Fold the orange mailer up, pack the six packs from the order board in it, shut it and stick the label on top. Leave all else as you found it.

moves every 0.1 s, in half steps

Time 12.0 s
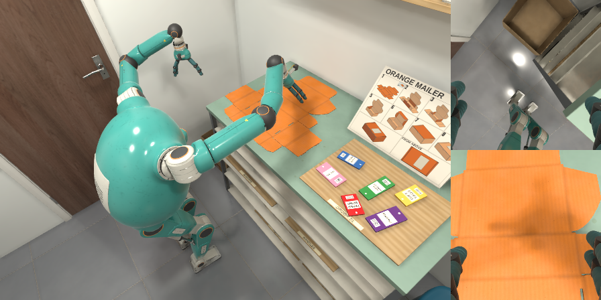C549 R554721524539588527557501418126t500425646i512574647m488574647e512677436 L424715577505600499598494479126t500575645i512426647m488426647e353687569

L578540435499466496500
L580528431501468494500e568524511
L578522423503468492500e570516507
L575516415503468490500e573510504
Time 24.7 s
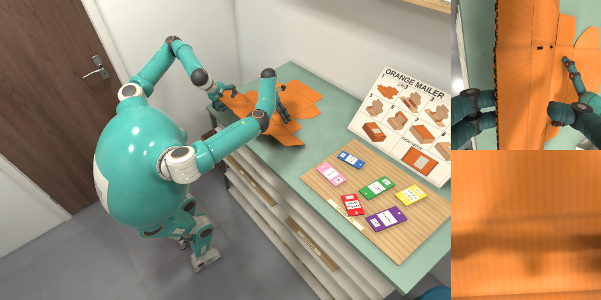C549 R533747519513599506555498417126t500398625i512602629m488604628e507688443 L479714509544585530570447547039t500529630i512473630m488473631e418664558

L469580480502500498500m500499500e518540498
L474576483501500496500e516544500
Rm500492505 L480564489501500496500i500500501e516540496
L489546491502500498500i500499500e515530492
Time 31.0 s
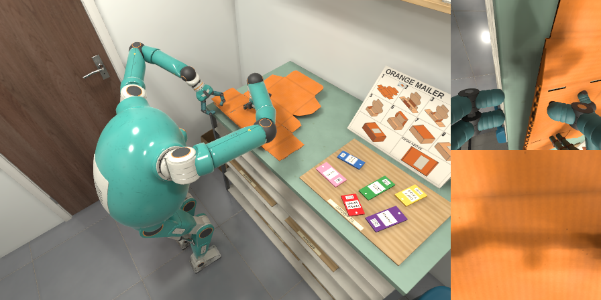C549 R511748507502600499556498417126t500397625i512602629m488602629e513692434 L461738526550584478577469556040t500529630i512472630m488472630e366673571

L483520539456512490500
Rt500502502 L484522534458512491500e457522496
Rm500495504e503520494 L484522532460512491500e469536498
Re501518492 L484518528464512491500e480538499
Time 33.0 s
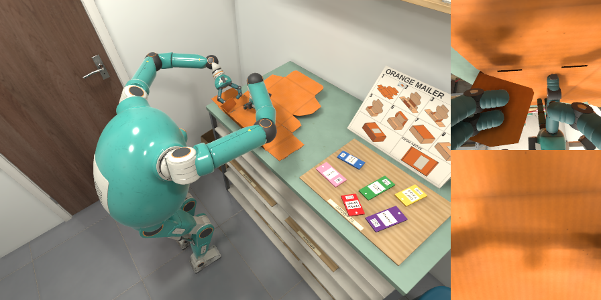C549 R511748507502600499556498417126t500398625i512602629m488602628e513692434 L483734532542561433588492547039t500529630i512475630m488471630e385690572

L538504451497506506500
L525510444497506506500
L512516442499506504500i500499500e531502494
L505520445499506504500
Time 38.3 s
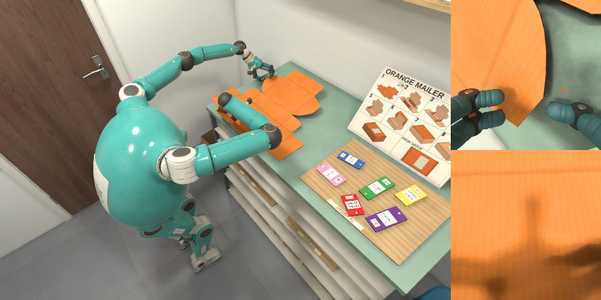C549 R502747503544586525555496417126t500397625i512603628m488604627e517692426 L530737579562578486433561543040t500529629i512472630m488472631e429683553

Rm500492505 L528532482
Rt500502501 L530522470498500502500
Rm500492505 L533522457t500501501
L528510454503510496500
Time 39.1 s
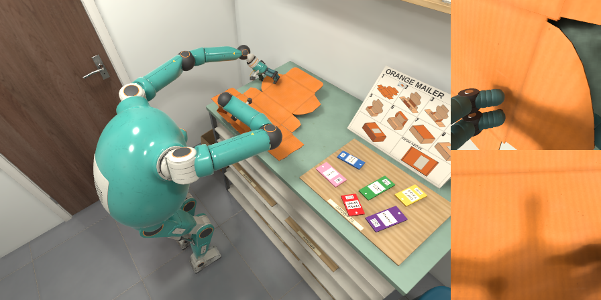C549 R502747503543586526556497417126t500398625i512603628m488603628e517692426 L535734566565574482452558566041t500530630i512472630m488472631e427681555

L477468477527542478500
Rt500502501 L473474475528544480500
L471476476528542480500
Rm500490507 L470478474528542480500t500499500
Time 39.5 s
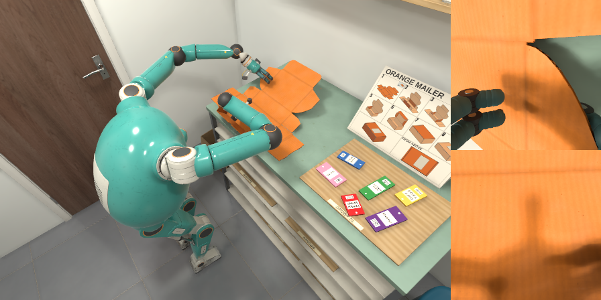C549 R502747503543586526556497417126t500398625i512603628m488604627e517692426 L530728562569569477480548586041t500530630i512472630m488472631e416678562

L466482472527542478500
Rm500489507 L462486471527542478500t500498499
L460490469527542478500
L459494467527542478500t500497499
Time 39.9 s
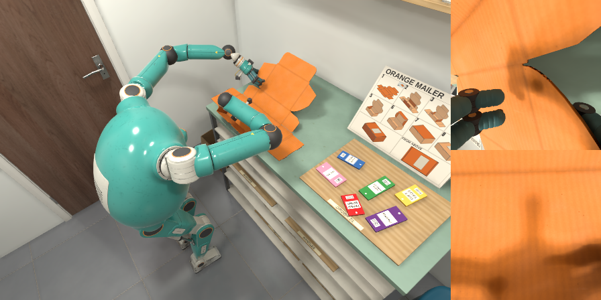C549 R502747503543586526556497417126t500398625i512603628m488604627e517692426 L521723556572562469519525595043t500532630i512472630m488472631e405680567

Rm500488508 L457498463527542476500t500495498
Rt500502502 L455500464525542474500
L455504464525542474500t500494498
Rm500487508 L455508464525542474500t500493498
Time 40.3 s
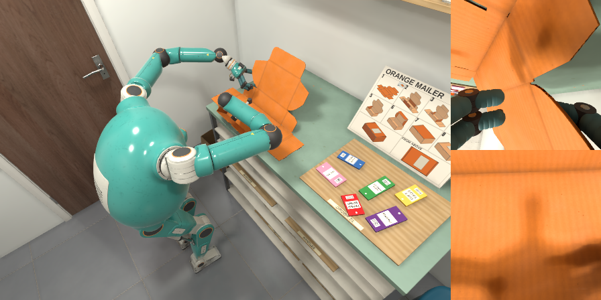C549 R502747503543586526555497417126t500398625i512603628m488604627e517692426 L511722549573555460548500588043t500532630i512472630m488472631e394684571

L453510466525542474500t500493498
L451510468527540476500t500493498
L452512472529540478500
L452516476532540480500t500495499
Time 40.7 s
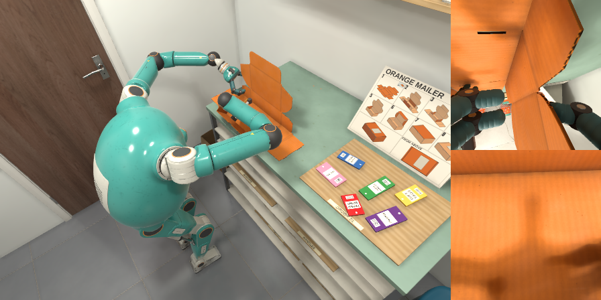C549 R502747503544586525555496417126t500397625i512603628m488603628e517692426 L501723543571551451566476571039t500528629i512472630m488472631e385689572

L453522478532540480500
R500530500507500505500m500487508 L459524483528534482500t500498500
L472520490520524487500
Rt500504502 L496508501504504497500t500500501
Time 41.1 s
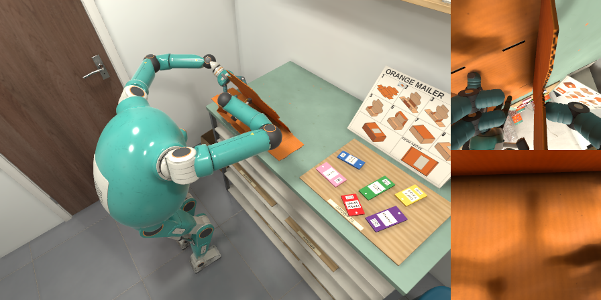C549 R502747503544586525555496417126t500397625i512603628m488603628e517692426 L491727539564553445577451542037t500526629i512472630m488472631e380692572

L526492513483482512500e516488500
L545486518471468522500t500501500e530482500
Rt500503502 L551486521467462523500t500501500
L553492521467462525500
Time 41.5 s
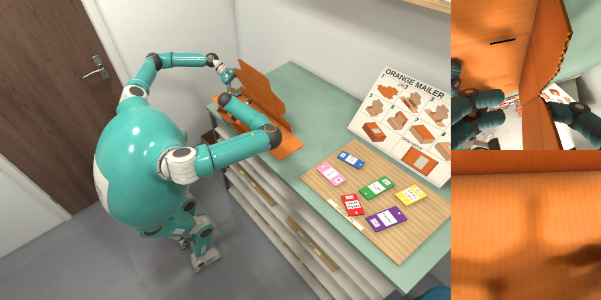C549 R502747503544586526555497417126t500398625i512603628m488603628e517692426 L497725541567552447573465559038t500527629i512472630m488472631e384690572

L554494523469462524500t500501500
L554496525471460524500
L552498529473460528500t500501501
L553498531476460529500
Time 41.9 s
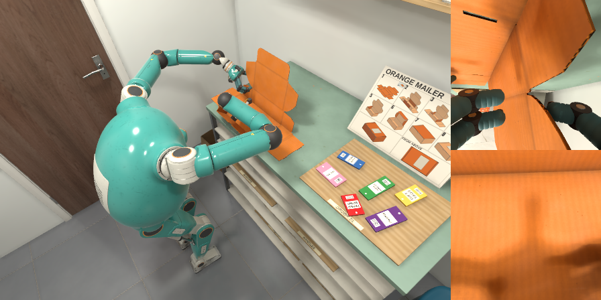C549 R502747503544586526555497417126t500398625i512603628m488603628e517692426 L508723546572553455556494583039t500528629i512472630m488472631e393686571

L553500531475460527500t500501501
L551502532475458527500
L549506532475458526500
L545510534475460524500
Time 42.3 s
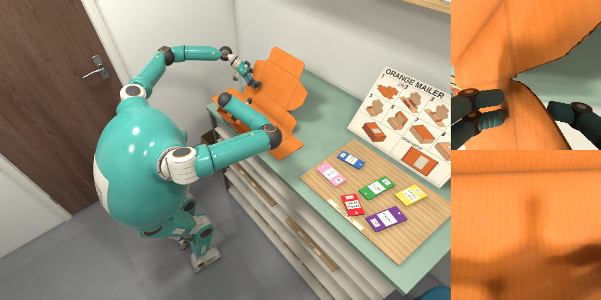C549 R502747503544586525555497417126t500398625i512603628m488603628e517692426 L519724554572561467524523594040t500529630i512472630m488472631e404681568

Rm500486509 L540512539475462524500t500500499
Rt500503503 L519512554477466521500
L490512576482474517500
L473510582489482510500
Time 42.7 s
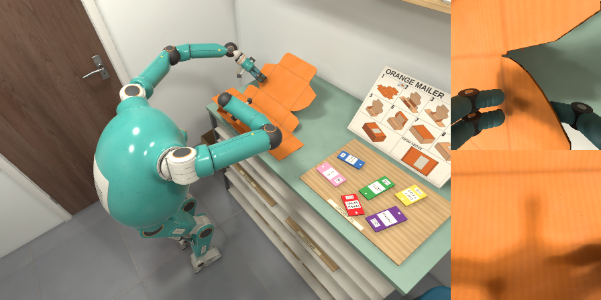C549 R502747503544586525555496417126t500398625i512603628m488603628e517692426 L523726565570566473496541591040t500529629i512472630m488472631e410680565

L469508569495490505500
L478506545
L493504521
hold
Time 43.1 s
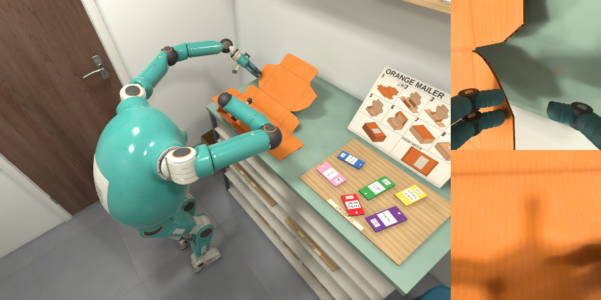C549 R502747503544586525555496417126t500397625i512603628m488602628e517692426 L518726576570566475491543590040t500529629i512472630m488472631e407681567

hold
hold
Rt500504503 L485518492506512497500
L465534480511524492500
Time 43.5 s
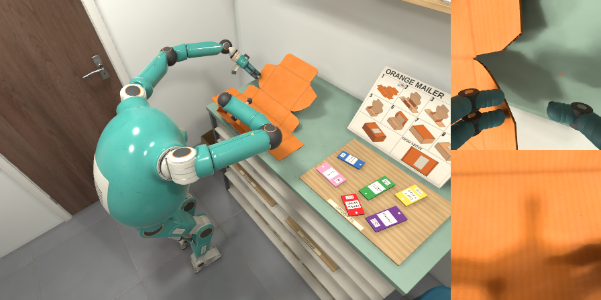C549 R502747503544586525555496417126t500398625i512603628m488602628e517692426 L515728574570566473497540591040t500529629i512472630m488472631e406681567

L446550473517534490500
L438560462518542487500
L448566455518540487500
L467562450515532488500
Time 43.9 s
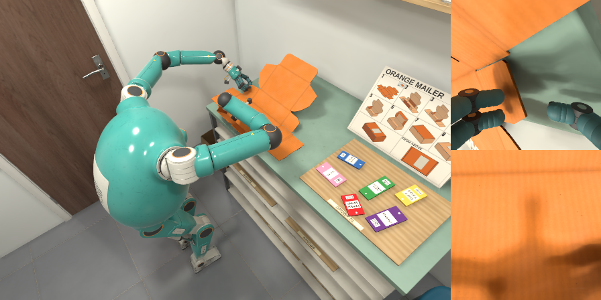C549 R502747503544586525555496417126t500398625i512603628m488602628e517692426 L504741565567565463526526593040t500529629i512472630m488472631e394688571

L495542446507518493500
L515516446
Rt500504503 L508494451498502502500
L489474461
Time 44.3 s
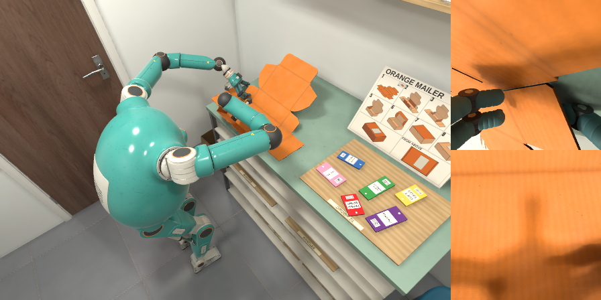C549 R502747503544586525555496417126t500398625i512603628m488603628e517692426 L504743555566564461531523592041t500529629i512472630m488472631e394689571

L482458468
L483454464
L494458456t500499500e494460501
Rm500486509 L505466449
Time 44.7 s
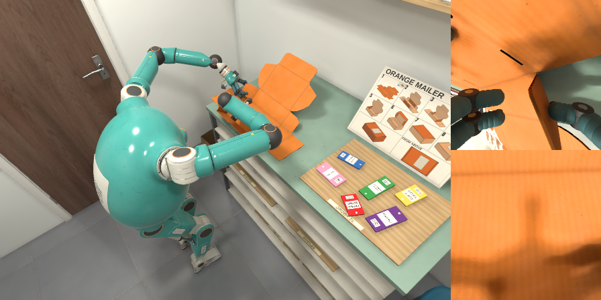C549 R502747503544586525555496417126t500398625i512603628m488603628e517692426 L501734547566564461531524592041t500530630i512472630m488472631e389681572

L517476445
L525488444t500498500
Rt500504504 L535500447
L542510454
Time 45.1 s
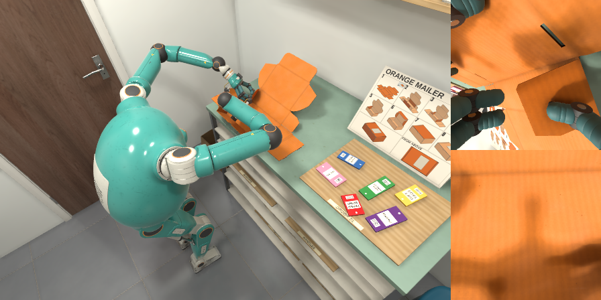C549 R502747503544586525555496417126t500398625i512603628m488602628e517692426 L505730535566564461531524592040t500529630i512472630m488472631e395677570

L546524464
L547532476
L541532487
Rt500505503 L532528496
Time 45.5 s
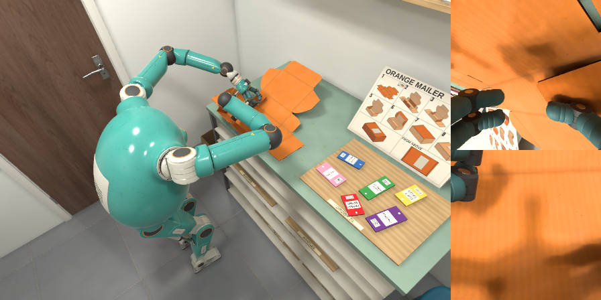C549 R502747503544586525555496417126t500398626i512603628m488602628e517692426 L515736529566564461531524592039t500528630i512472630m488472631e406680567

L518520500
hold
hold
L499500504t500501500
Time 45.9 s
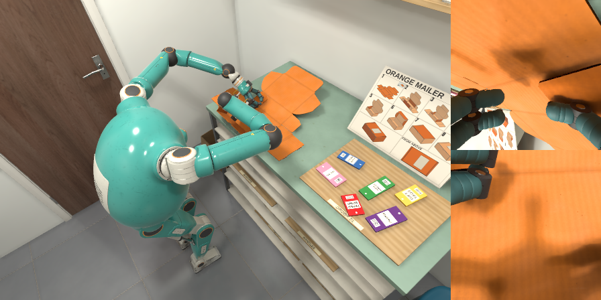C549 R502746503544586525555496417126t500398625i512603628m488602628e517692426 L516737528566564461531524592039t500528630i512472630m488472631e408681566

L483486510
L462472521
L443464540
L432464553
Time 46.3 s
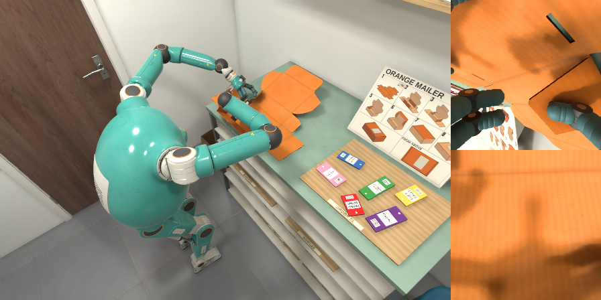C549 R502746503544586525555496417126t500398625i512603628m488602628e517692426 L507731534566564461531524592040t500529630i512472630m488472631e399678569

L441474554
L459484544
Rt500504504m500486510 L479496525
hold
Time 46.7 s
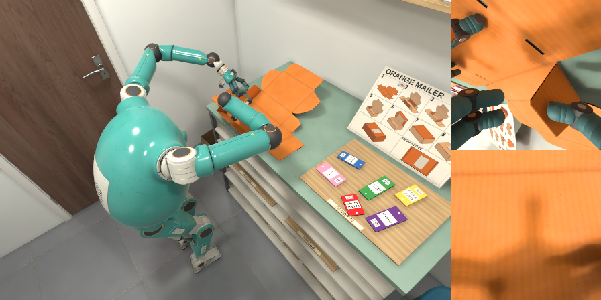C549 R502747503544586525555497417126t500398625i512603628m488603628e517692426 L498727542566564461531524592040t500529630i512472630m488472631e387677572

hold
hold
Rm500485510
hold
L501502504502502500500
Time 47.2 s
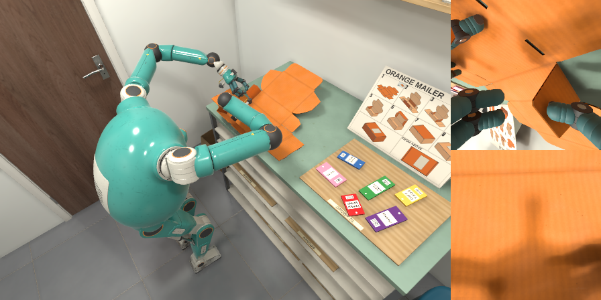C549 R502747503544586526555497417126t500398626i512603628m488603628e517692426 L498727542566564461531524592040t500529630i512472630m488472631e387677572

Rt500504503 L488498518509514495500
Rm500485510 L474494534518528487500
L460488550525542478500
L449486559533552473500
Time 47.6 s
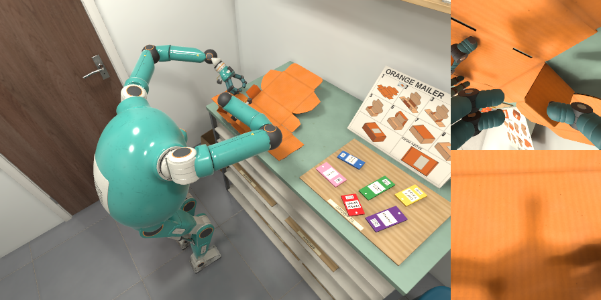C549 R502747503544586525555497417126t500398625i512603628m488603628e517692426 L494726546564564458546513588040t500529630i512472630m488472631e382679572

L446486564536558471500
L447490559536560471500
L456500546536558471500e486506500
Rm500484510 L464510535536558471500
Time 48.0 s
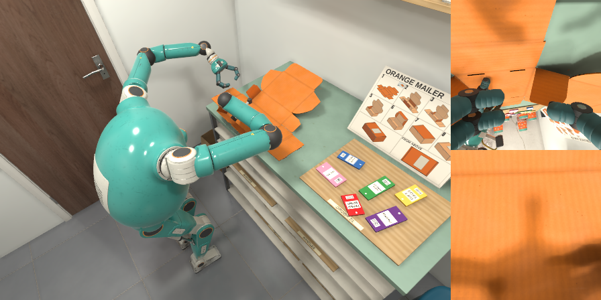C549 R502747503544586525555496417126t500398625i512603628m488603628e517692426 L481723559557564448579475556040t500529630i512472630m488472631e376682573

L473520524536558471500
L478530515537558473500
L482528513537558473500
Rm500485510 L482526513536558471500
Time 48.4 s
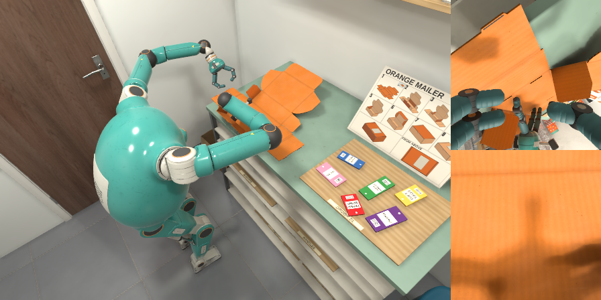C549 R502747503544586525555496417126t500398625i512603628m488602628e517692426 L475727563548567444586451515040t500529630i512472630m488472631e377685573

L480530513536558471500
Rt500505504 L480530513536558471500
L480528513537558473500
L480526513535556473500
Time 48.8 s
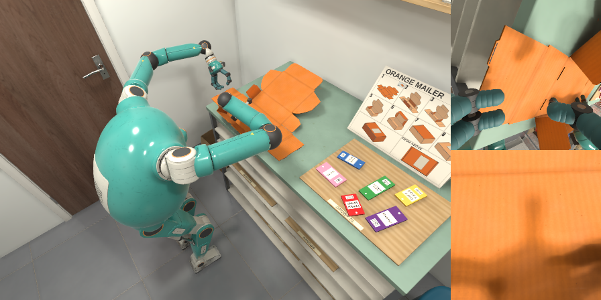C549 R502747503544586525555496417126t500398625i512603628m488602628e517692426 L470734565538574445566437459040t500529630i512472630m488472631e378688573

L483522510529546478500
L489518508522534483500
L497510504511518490500
hold
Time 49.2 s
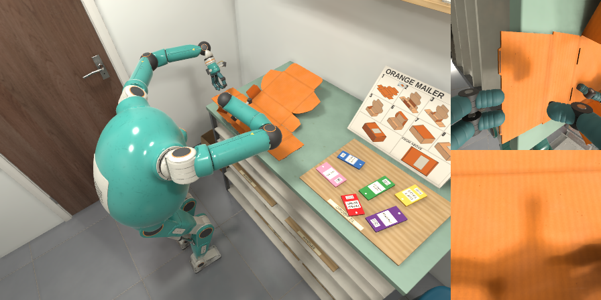C549 R502747503544586525555496417126t500398625i512603628m488602628e517692426 L467737567534579448544438434040t500529630i512472630m488472631e377689573

L502502502500500500500
hold
L502506502
L502524502e500502500
L504544499498500500500
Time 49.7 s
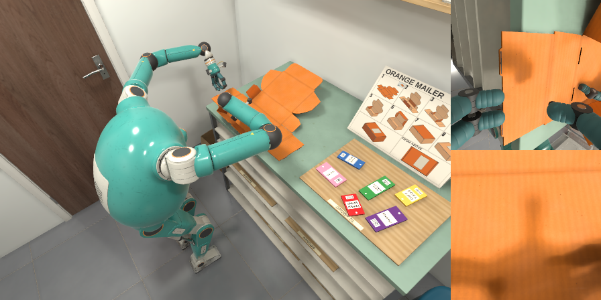C549 R502747503544586525555496417126t500398625i512603628m488602628e517692426 L467738567534579448543438434040t500529630i512472630m488472631e377689573

L507550495496500499500
L511546488496500497500
L515526480496500497500
L523506473493500495500
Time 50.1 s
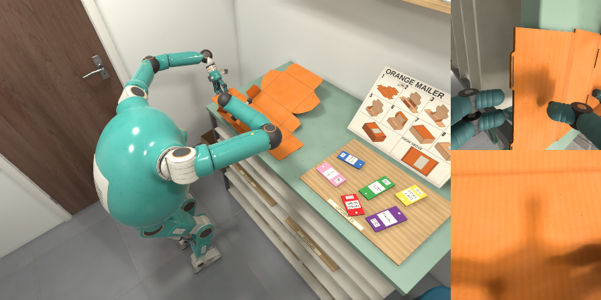C549 R502747503544586525555496417126t500398625i512603628m488602628e517692426 L468748564535576446542436436040t500529630i512472630m488472631e378694572

L521490475493500495500
L514478484491500495500
L509468491491500495500
L507464493491500495500
